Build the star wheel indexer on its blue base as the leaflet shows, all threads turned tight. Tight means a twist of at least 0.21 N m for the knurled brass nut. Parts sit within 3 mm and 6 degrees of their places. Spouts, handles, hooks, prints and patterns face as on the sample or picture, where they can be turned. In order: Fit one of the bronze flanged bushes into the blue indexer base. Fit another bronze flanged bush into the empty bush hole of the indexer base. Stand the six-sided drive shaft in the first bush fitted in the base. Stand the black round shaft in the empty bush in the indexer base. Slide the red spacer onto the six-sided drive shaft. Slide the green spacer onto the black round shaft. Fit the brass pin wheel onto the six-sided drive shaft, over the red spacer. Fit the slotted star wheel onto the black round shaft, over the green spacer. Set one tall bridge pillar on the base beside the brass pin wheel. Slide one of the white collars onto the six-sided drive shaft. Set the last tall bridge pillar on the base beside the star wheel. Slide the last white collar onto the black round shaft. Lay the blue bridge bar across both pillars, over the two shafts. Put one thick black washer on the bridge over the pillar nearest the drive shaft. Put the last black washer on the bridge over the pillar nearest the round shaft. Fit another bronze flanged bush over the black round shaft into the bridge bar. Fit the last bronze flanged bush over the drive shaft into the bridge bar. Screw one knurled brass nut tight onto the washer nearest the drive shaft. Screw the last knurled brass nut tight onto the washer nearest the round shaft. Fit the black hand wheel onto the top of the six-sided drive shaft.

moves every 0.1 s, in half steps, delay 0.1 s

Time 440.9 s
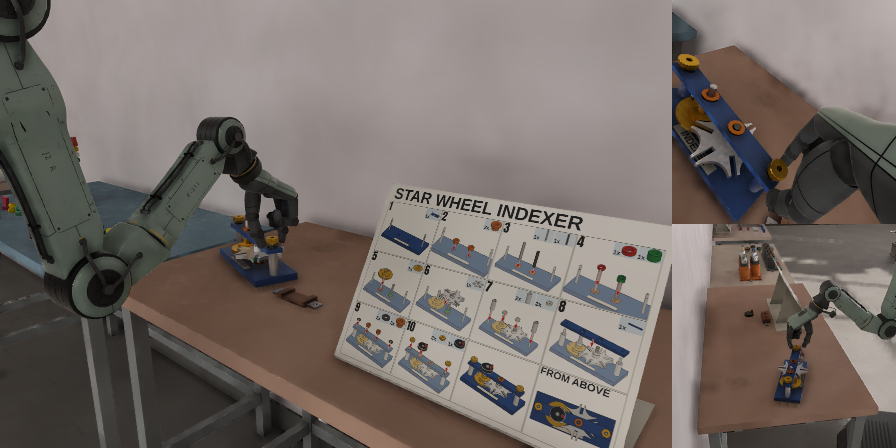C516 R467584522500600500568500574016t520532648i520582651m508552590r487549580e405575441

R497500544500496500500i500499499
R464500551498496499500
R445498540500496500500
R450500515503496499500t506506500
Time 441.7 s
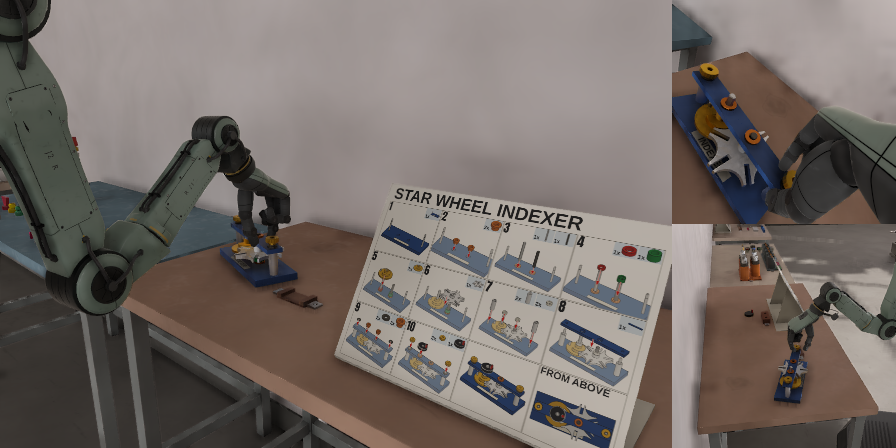C516 R460584526500600500563500577015t520532649i521581650m508552590r487549580e404575442

R554502483499498502500i499492499
R527500518498496499500i500495500
R493500543498496499500i500499500
R459500547
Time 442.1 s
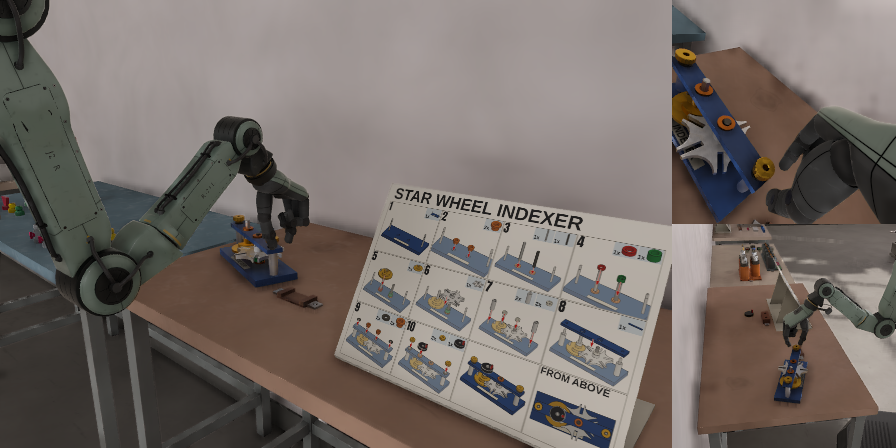C516 R470584523500600500561500579015t519532648i520580650m508552590r487549580e407575443

R443498536500496500500t501500500
R448500509
R472500481501496498500t503504500
R510500459502496501500t501501500
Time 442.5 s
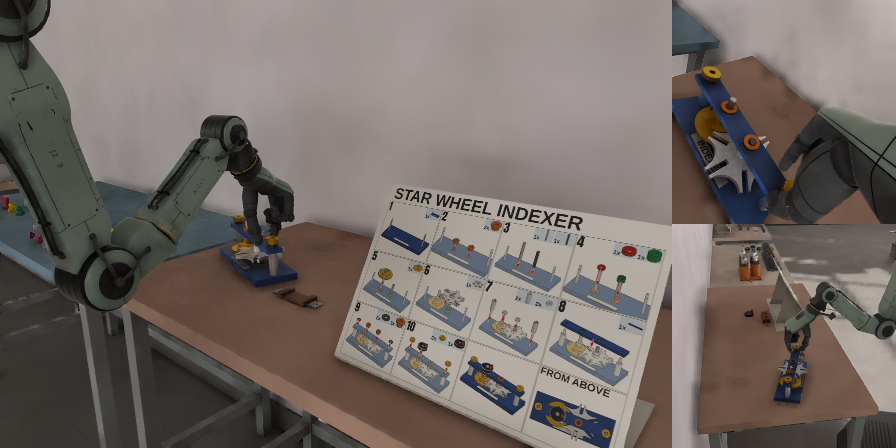C516 R459584529500600499559500581016t519531649i520580650m508552590r487549580e404575443

R542500451502496501500
R557500468500496500500
R554502488
R526500519500498500500i500495499
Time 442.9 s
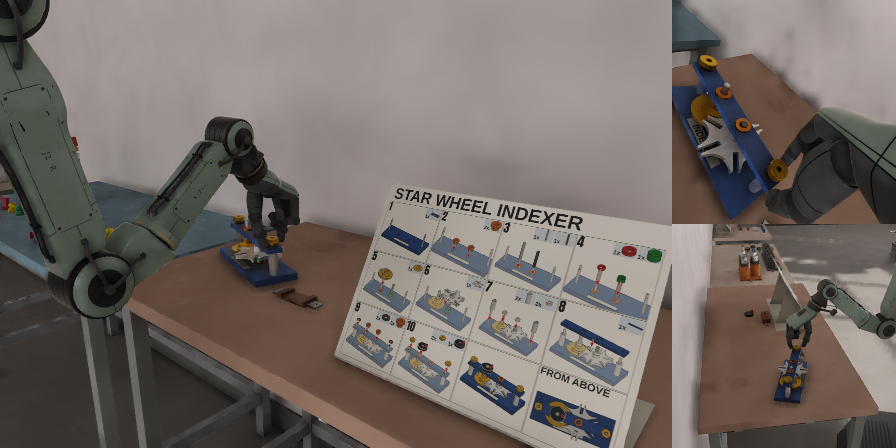C516 R468584522500600500556500583016t520532649i520582650m508552590r487549580e407575442

R491500542500496500500i500499500
R457500544498496499500
R439500531500496500500
R448498506t506506500
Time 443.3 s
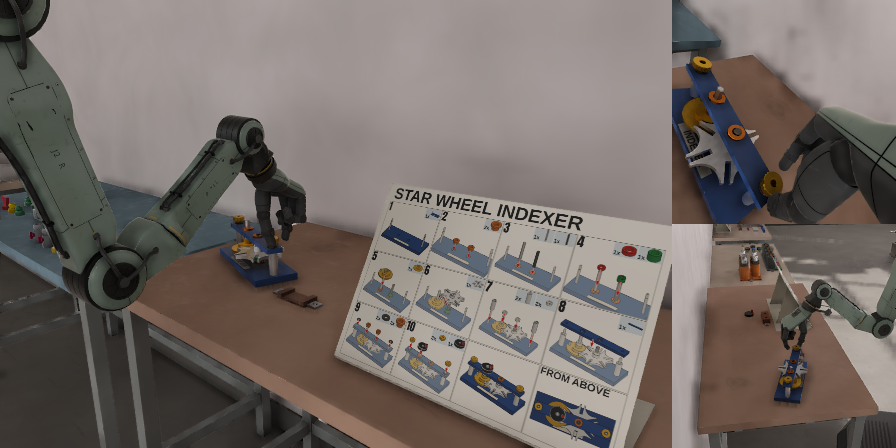C516 R464584529500600499554501584021t516526649i520581650m508552590r487549580e407574445

R473500480500496500500
R512500460t500501500
R545500453500496500500
R559500472500496500500
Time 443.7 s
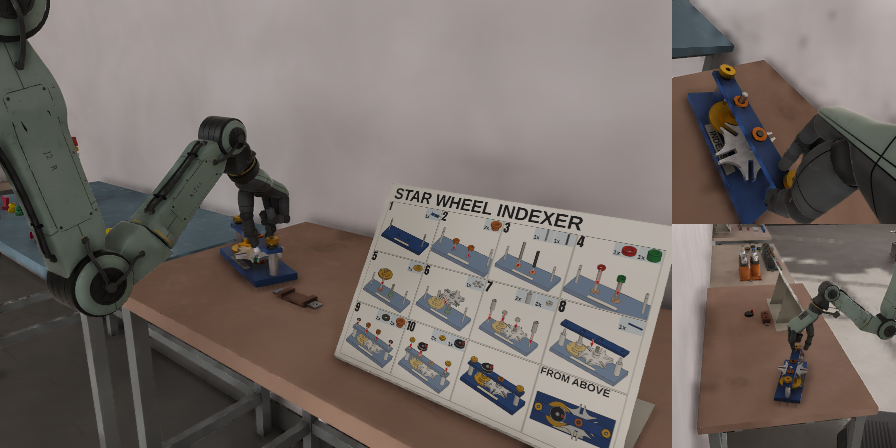C516 R460584526500600500552500586016t520532649i521581650m508552590r487549580e405575441

R558502488499498502500i499492499
R534498499i500495499
Ri500499500
R499500502
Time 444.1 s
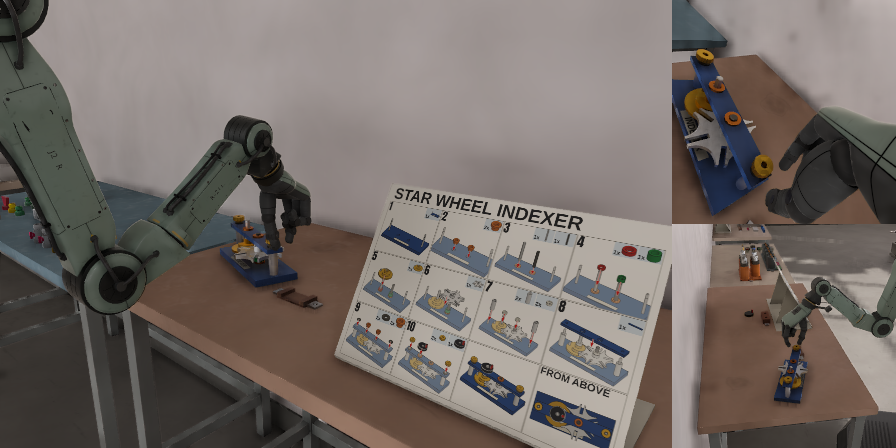C516 R471584522499600500550500587015t520532649i520580650m508552590r487549580e410574443

hold
R499500502
R490502522500498500500
R477504542500496500500
